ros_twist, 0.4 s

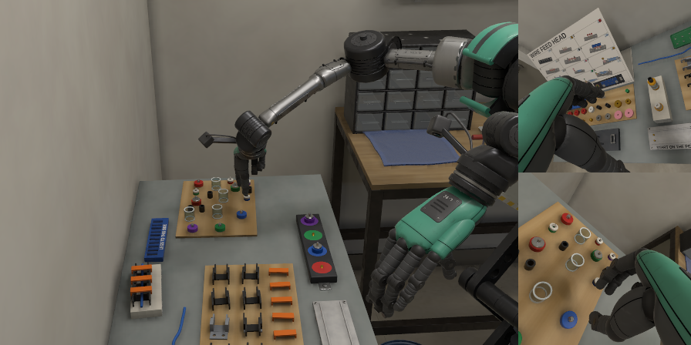R 466 -536 81, -2 0 -100, -33 -94 0, 30, tips 15 25 124, 23 69 125, 7 69 125, -10 40 66, -22 40 59. L 564 192 322, 0 0 -100, -100 0 0, 96, tips 15 12 123, 21 -106 124, 4 -106 125, -13 -107 122, -28 -104 102. Base. Camera 1029 693 827, -39 -79 -47, -90 44 0

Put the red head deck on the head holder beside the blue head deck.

right_twist: {linear: {x: 0.150, y: -0.161, z: -0.022}, angular: {x: 0.02, y: -0.02, z: 1.19}}
right_gripper: {position: 0.030}
right_thumb: {thumb_x: 0.000, thumb_y: 0.000, thumb_z: 0.000}
right_index: {index_x: 0.000, index_y: 0.000, index_z: 0.000}
right_middle: {middle_x: 0.000, middle_y: 0.000, middle_z: 0.000}
right_ring: {ring_x: 0.000, ring_y: 0.000, ring_z: 0.000}
right_little: {little_x: 0.000, little_y: -0.002, little_z: 0.002}
left_twist: {linear: {x: 0.000, y: 0.000, z: 0.000}, angular: {x: 0.00, y: 0.00, z: 0.00}}
left_gripper: {position: 0.096}
left_thumb: {thumb_x: 0.000, thumb_y: 0.000, thumb_z: 0.000}
left_index: {index_x: 0.000, index_y: 0.000, index_z: 0.000}
left_middle: {middle_x: 0.000, middle_y: 0.000, middle_z: 0.000}
left_ring: {ring_x: 0.000, ring_y: 0.000, ring_z: 0.000}
left_little: {little_x: 0.000, little_y: 0.000, little_z: 0.000}
cmd_vel: {linear: {x: 0.000, y: 0.000}, angular: {z: 0.000}}
